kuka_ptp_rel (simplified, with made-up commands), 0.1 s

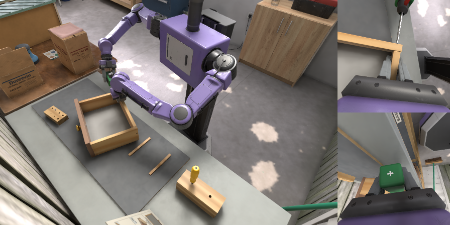R joints 101 105 57 122 92 57 85, 388 -342 814, 28 52 -80, -96 17 -22, 46. L joints 65 12 102 91 51 89 -52, 426 -126 836, -9 -41 -91, -98 19 1, 19. Torso joints 698. Base. Camera 734 663 1624, -44 -52 -74, -79 61 4

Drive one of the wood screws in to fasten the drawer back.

R: GRIP(35.9)
L: GRIP(0.0)
